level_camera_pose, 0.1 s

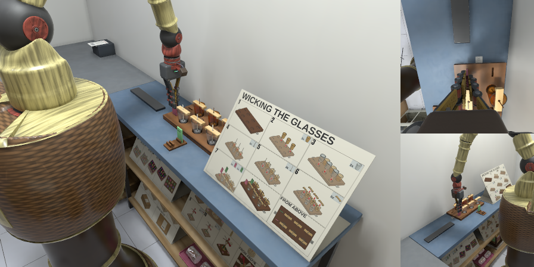R -106 588 1087, 0 100 0, 79 0 61, 4. Camera 666, 0 57 82, 100 -1 0
R473647522500600500579500561004

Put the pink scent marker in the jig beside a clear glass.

R473648522500600500579500561000
